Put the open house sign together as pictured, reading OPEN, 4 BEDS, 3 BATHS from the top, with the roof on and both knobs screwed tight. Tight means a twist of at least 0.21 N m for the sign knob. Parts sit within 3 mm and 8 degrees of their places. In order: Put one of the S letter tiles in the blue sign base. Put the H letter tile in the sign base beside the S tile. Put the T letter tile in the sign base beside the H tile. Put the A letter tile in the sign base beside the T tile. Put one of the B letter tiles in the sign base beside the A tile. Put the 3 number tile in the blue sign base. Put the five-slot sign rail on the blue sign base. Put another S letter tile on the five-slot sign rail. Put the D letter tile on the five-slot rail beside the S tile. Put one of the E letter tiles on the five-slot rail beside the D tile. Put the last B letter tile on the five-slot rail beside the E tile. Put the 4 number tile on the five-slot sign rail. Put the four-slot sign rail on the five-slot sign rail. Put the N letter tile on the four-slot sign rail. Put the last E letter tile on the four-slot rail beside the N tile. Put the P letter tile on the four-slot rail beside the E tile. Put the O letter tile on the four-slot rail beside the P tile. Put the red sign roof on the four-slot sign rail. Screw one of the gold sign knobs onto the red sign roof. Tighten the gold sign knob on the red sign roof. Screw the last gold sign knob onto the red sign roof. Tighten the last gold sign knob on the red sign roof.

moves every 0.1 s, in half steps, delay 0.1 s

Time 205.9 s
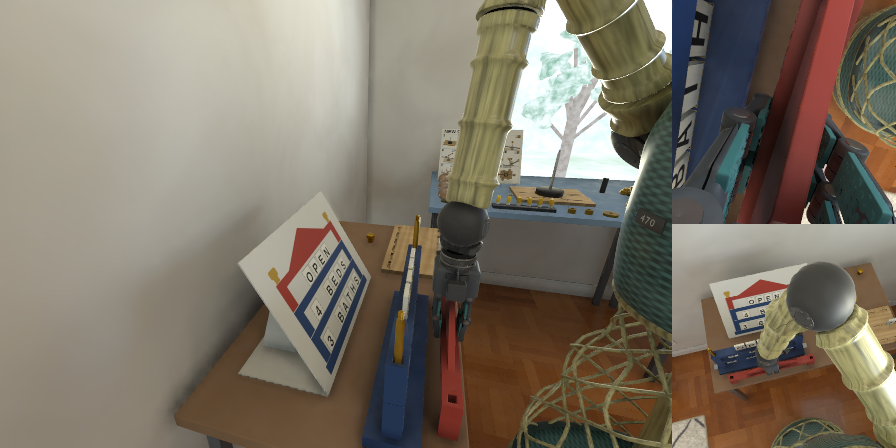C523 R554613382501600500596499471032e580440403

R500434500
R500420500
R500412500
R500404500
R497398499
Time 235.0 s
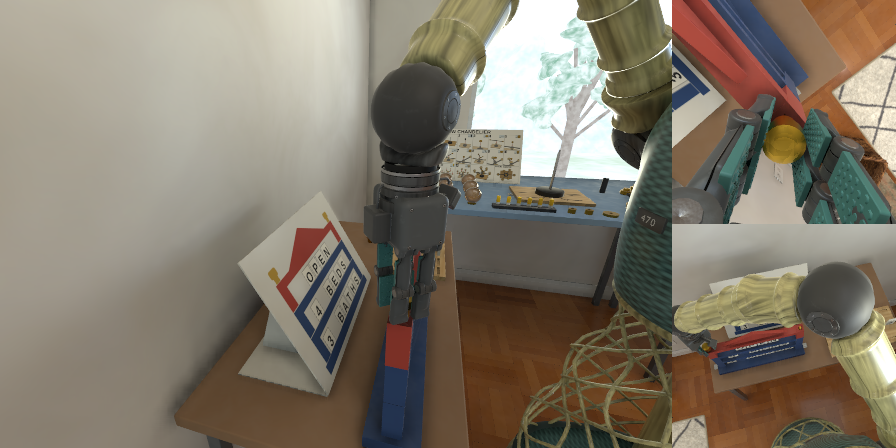C523 R518562336500600499521499402027e587433404

R498500501503592501500e496502500
R498500501503592501500e501502495
R498500501503592501500e502502492
R497500499503592501500e502502492
R497500499503592501500e500500493
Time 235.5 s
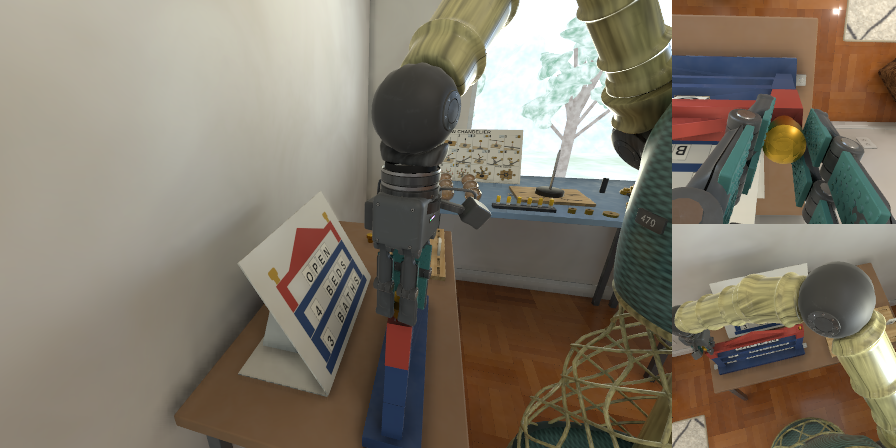C523 R518562336500600499439499421027e587433405

R497500499503592501500e500502493
R497500499503588501500e501500490
R497500499503560501500e500500493
R497500499502524499500
hold
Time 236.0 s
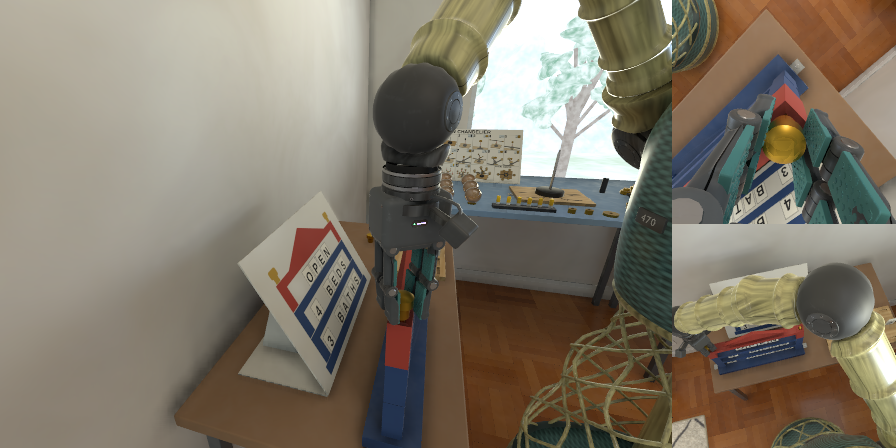C523 R518562336500600500402500479027e587433404

hold
R499500498502452499514
R499500498502406499500e460524558
R498500501501390497500
R499500503499390498500
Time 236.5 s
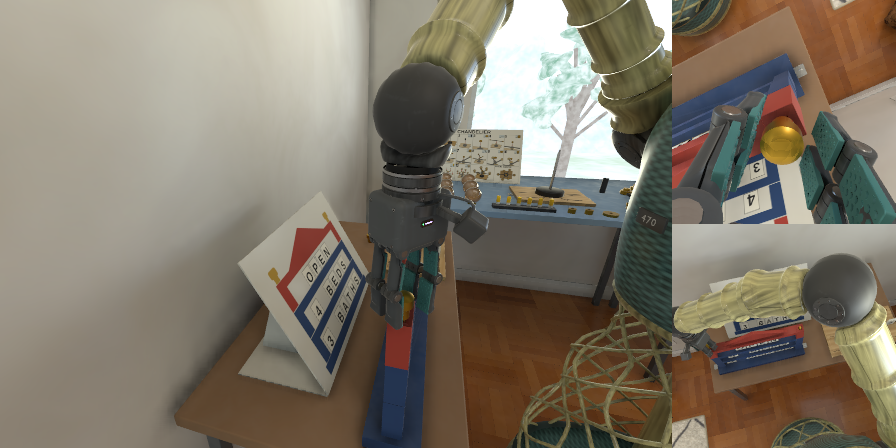C523 R518562336500600500420500440041e583435409

R502500499499390498500e455542566
R502500496499390498500
R499502498499390498500e458548558
R500500500500390500500
R502500499500390500500e461550549
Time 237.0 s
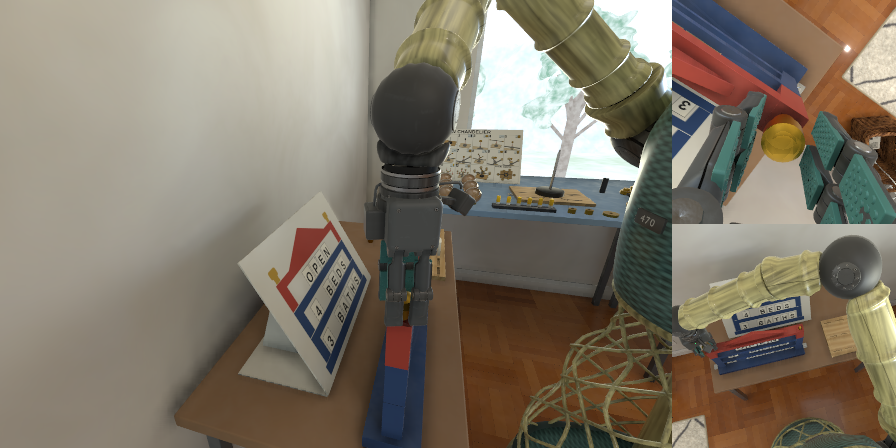C523 R518562336500600500522500402041e570449429

R503500498499392498500
R500502500499390498500e466554541
R500502500500390500500
R502500499500390500500e472552531
R501500497499392498500
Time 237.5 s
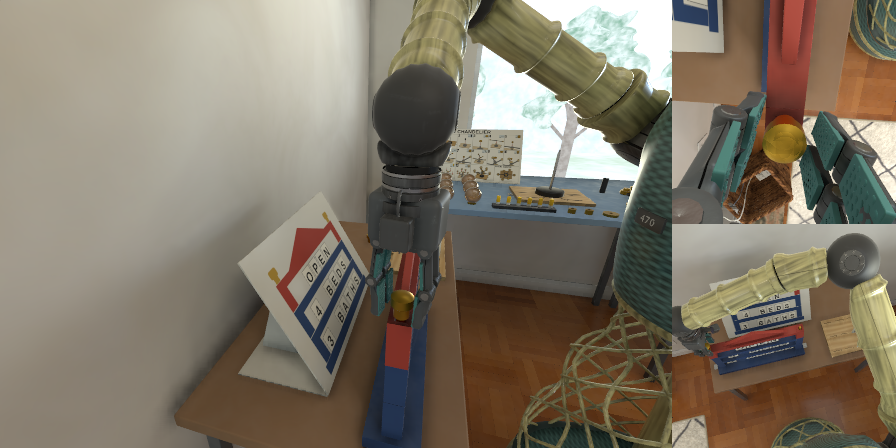C523 R518562336500600500591500459041e563460438

R500502500499390498500e476550526
R500500500500390500500e478548522
R502500499500392500500
R502500499500394500500e481544516
R501500497500394500500
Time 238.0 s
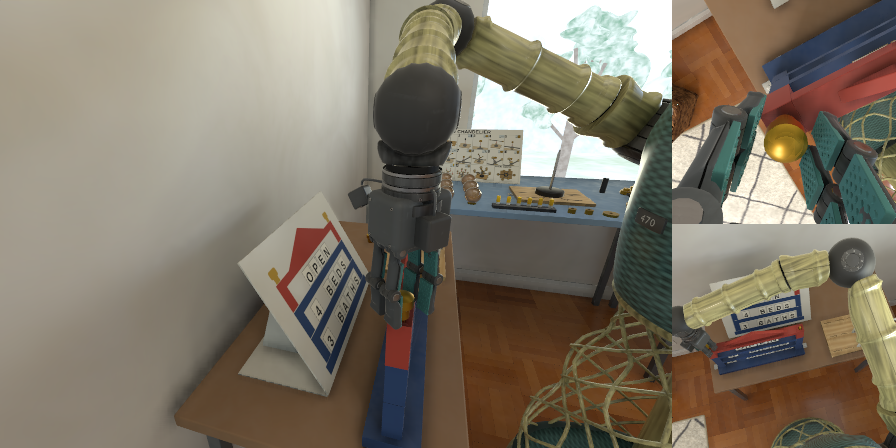C523 R518562336500600500576500564041e556475446

R500502500501396497500e485542514
R500500500501394497500
R500500500500398500478e488536512
R502500499500458500500
R502500499500544500500
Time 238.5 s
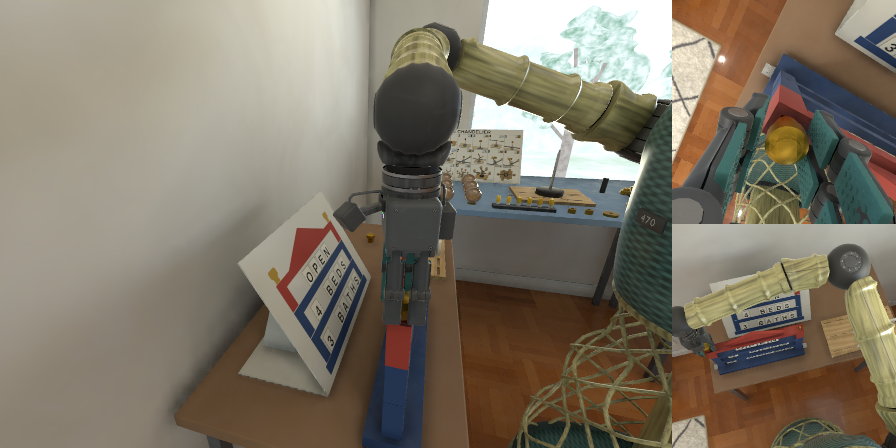C523 R518562336500600501505499600028e553483449

R500500496500592500500e510468489
R500500496501604502500e512468488
R500500496501608502500
R500500496501606502500e516460484
R500500496501608502500
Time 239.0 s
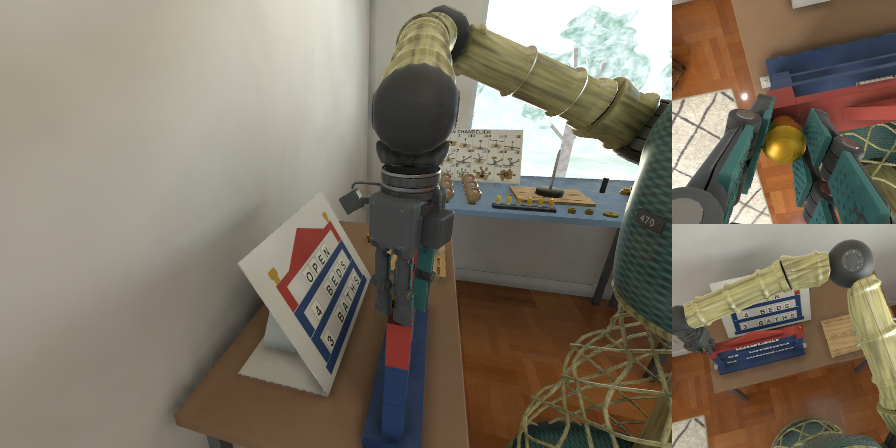C523 R518562336500600500578500563027e555476446

R500500496501610502500e517456478
R500500496501612502500
R500500496501610502500e523452472
R500500496501612502500e524452470
R500500496501612502500
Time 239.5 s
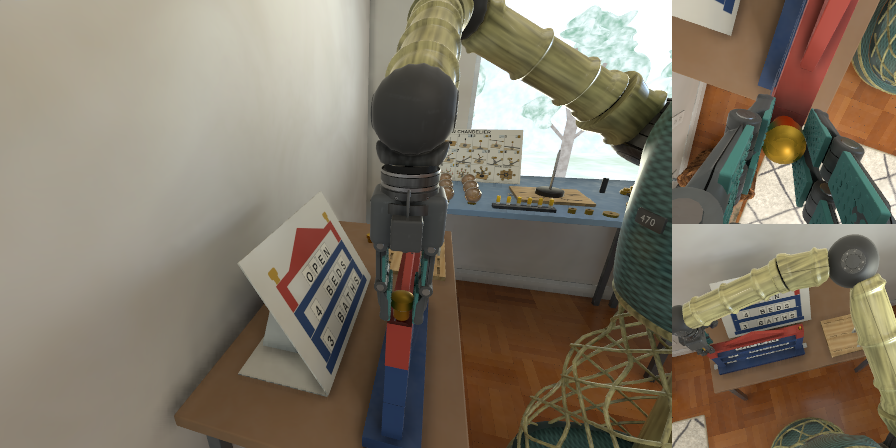C523 R518562336501600500594499467027e560464441

R501500497502612503500e529448459
R501500497504612502500
R499500498503612501500e534448452
R499500498501610502500
R499500498504612502500e539450444
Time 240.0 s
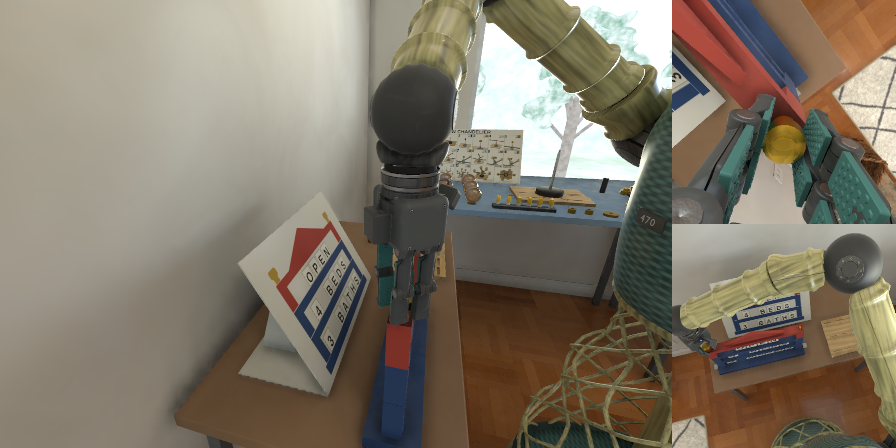C523 R518562336501600499519499402027e568451432

R499500498504612502500
R499500498504612502500
R499500498504612502500e545456431
R499500498503610501500
R498500501503610501500
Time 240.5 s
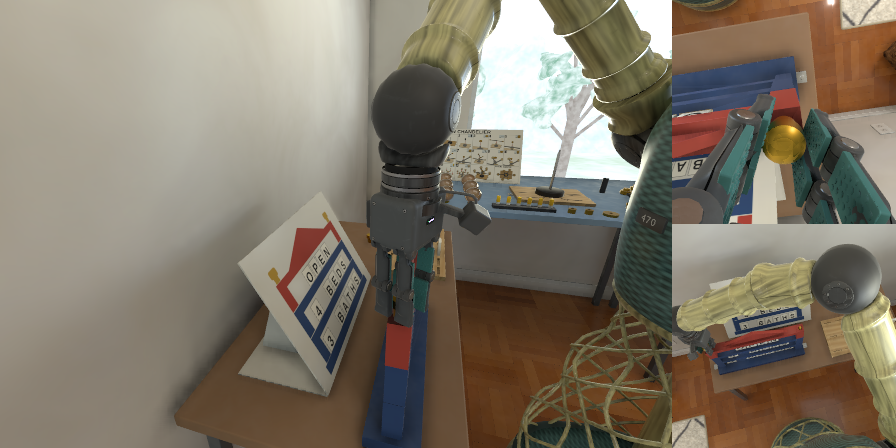C523 R518562336500600499425500434027e578439416

R498500501503590501500e541474436
R497500499503546501500
R497500499503512501500
hold
hold
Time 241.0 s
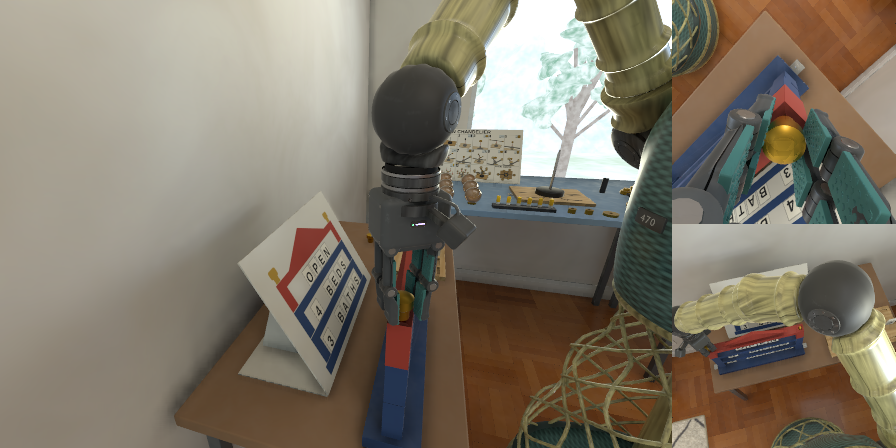C523 R518562336500600499402500480027e586434405

R499500498500500500500
hold
hold
hold
R500500500500452500514
R500500500500406500500e460526558
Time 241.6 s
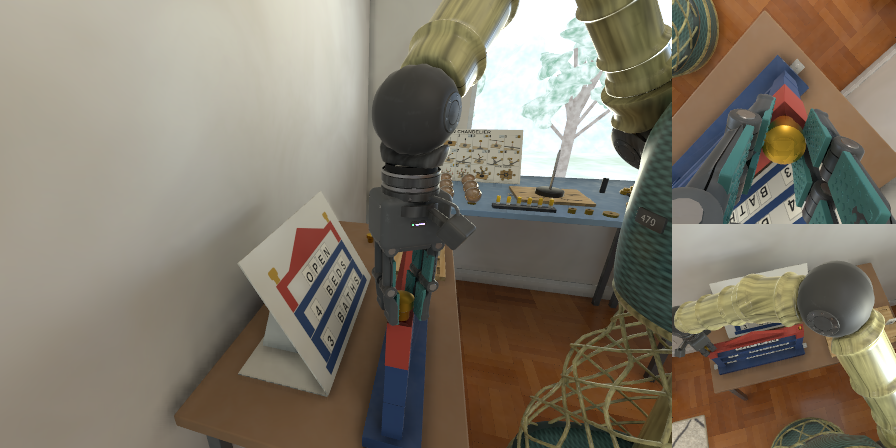C523 R518562336500600500402500480027e586434405

R498500501500388500500
R498500501499388498500e452538568
R502500499501390497500e453544565
R501500497500390500500
R499500498500390500500e461546556
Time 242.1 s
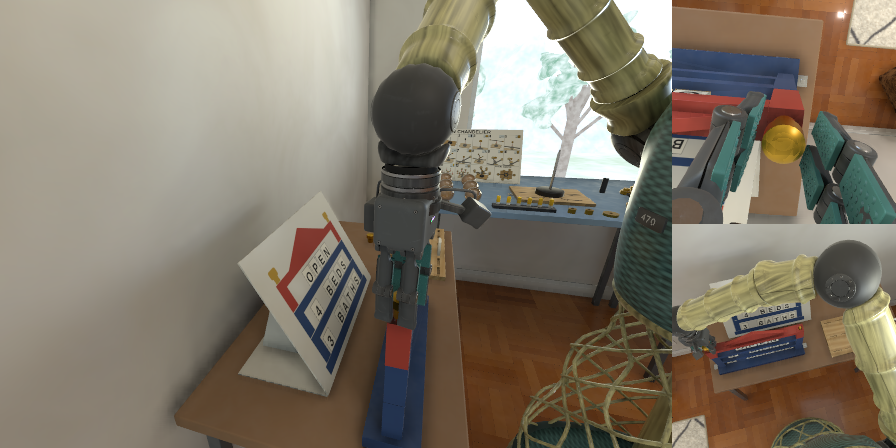C523 R518562336500600500461500408041e575442421

R500500500499392498500
R500502500499390498500e461552549
R502500499499390498500
R502500499500390500500e470550539
R502500499500390500500
